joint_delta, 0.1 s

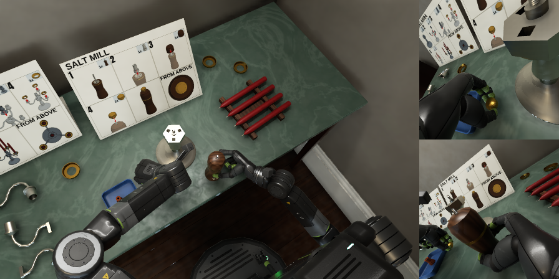R joints -5 11 -12 124 -151 41 -122, 437 -54 61, 32 88 -34, 94 -34 0, 38, tips 16 20 124, 25 72 125, 7 74 125, -10 43 56, -22 42 51. L joints 97 29 -112 103 52 -83 115, 516 139 46, 1 0 -100, -85 -52 -1, 19, tips 15 -30 124, 24 -64 126, 7 -64 125, -10 -40 60, -21 -40 54. Torso joints 277. Base. Camera 170 187 1055, 33 -25 -91, -50 -86 6

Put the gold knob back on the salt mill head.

R500500501503500503501485t504536488i497481494m499485495r500499500l500500500 L540481543501571419528485t502487496i499508498m500505498r500499498l501500499 T499
